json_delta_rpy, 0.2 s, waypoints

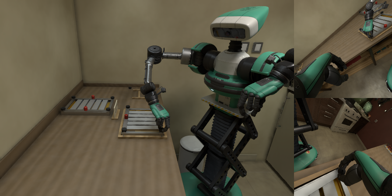R 420 -62 52, 0 0 -100, -18 98 0, 18, tips 15 28 124, 24 58 125, 7 63 125, -10 43 56, -22 42 51. L 327 310 285, -1 0 -100, -88 48 1, 16, tips 15 -31 125, 23 -61 126, 7 -62 126, -10 -40 66, -21 -39 59. Base. Camera 944 625 573, -49 -79 -38, -86 52 3

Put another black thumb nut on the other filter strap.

{"right": {"position": {"x": 0.7, "y": 2.2, "z": -0.1}, "rotation": {"roll": 0.1, "pitch": -0.1, "yaw": -19.8}, "grip": 0.03, "thumb": {"thumb_x": 1.7, "thumb_y": 16.0, "thumb_z": -4.3}, "index": {"index_x": -1.4, "index_y": -6.3, "index_z": -2.2}, "middle": {"middle_x": -0.5, "middle_y": -8.6, "middle_z": -3.5}, "ring": {"ring_x": -0.2, "ring_y": 0.3, "ring_z": -0.2}, "little": {"little_x": 0.4, "little_y": 0.0, "little_z": 0.0}}, "left": {"position": {"x": 0.3, "y": 0.3, "z": -0.3}, "thumb": {"thumb_x": -0.1, "thumb_y": -0.2, "thumb_z": 0.2}, "middle": {"middle_x": 0.0, "middle_y": 0.1, "middle_z": 0.0}, "ring": {"ring_x": 0.0, "ring_y": 0.1, "ring_z": 0.0}, "little": {"little_x": 0.3, "little_y": 0.0, "little_z": -0.6}}, "base": {"forward": -0.1, "left": 0.0, "turn_left": 0.0}}
